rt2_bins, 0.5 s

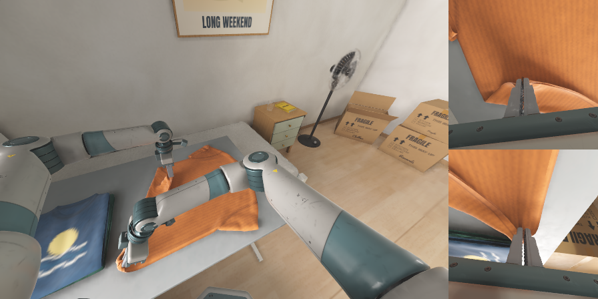R 250 354 43, -25 46 -85, -88 -48 -1, 5. L 613 329 69, 0 9 -100, -89 -46 -4, 3. Base. Camera 140 12 661, 76 7 -65, 9 -100 0

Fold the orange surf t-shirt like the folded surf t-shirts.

0 128 128 128 128 128 128 249 128 131 133 126 126 128 250 128 128 128
